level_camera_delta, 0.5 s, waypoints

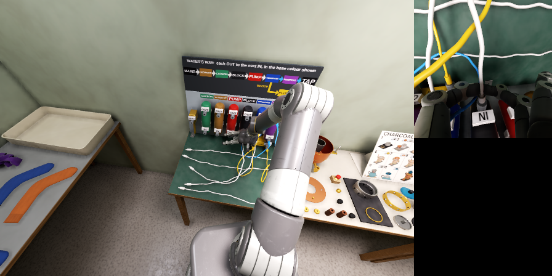R 229 843 706, -11 94 33, -97 -18 18, 0, tips 0 -15 156, 30 118 163, 0 8 157, -30 119 162. Base. Head -8 48. Camera 1712, 0 74 67, 100 0 0

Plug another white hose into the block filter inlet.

R502496512500499500500t500505499i500492506m500494498r500485510 B500500500
